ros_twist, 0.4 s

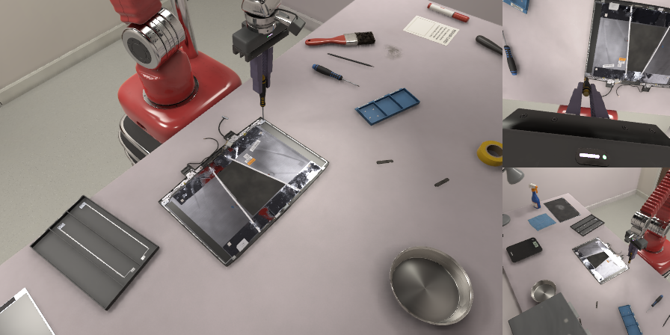R 343 70 135, -4 -1 -100, -5 -100 1, 17. Camera 797 -412 720, -43 39 -82, 74 67 -6

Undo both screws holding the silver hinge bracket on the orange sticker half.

twist: {linear: {x: -0.002, y: 0.003, z: 0.007}, angular: {x: 0.00, y: 0.00, z: 0.00}}
gripper: {position: 0.008}
